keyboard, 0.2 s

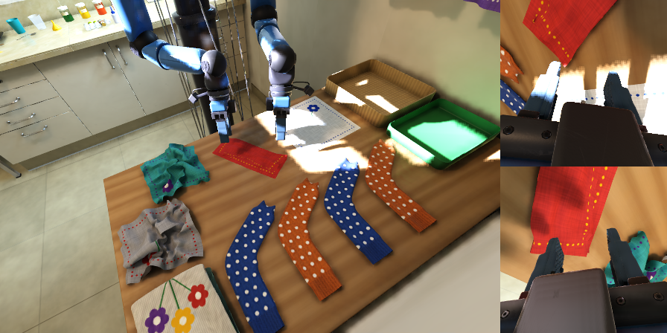R -127 537 581, 3 92 -39, -2 -39 -92, 54. L 54 537 578, -5 92 -39, 2 39 92, 54. Base. Camera 601, -7 77 63, 100 8 0

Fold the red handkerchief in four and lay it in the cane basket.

R> d1 r1 s14 i3 q6 L> a7 w3 i3 q5
